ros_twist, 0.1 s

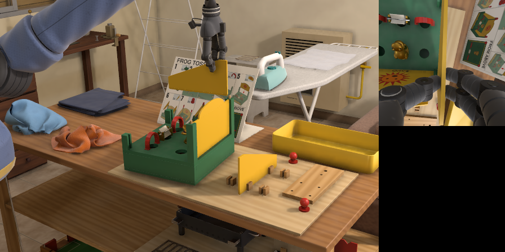R 684 -661 339, 8 0 -100, 97 -22 8, 0, tips 0 -11 176, 15 11 178, -15 11 177. Base. Camera -1088 -1122 807, 89 28 -35, 29 -96 -4

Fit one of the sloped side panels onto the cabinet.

twist: {linear: {x: -0.003, y: 0.002, z: -0.017}, angular: {x: 0.00, y: 0.00, z: 0.00}}
gripper: {position: 0.000}
thumb: {thumb_x: 0.000, thumb_y: 0.000, thumb_z: 0.000}
index: {index_x: 0.000, index_y: 0.000, index_z: 0.000}
middle: {middle_x: 0.000, middle_y: 0.000, middle_z: 0.000}
cmd_vel: {linear: {x: 0.000, y: 0.000}, angular: {z: 0.00}}
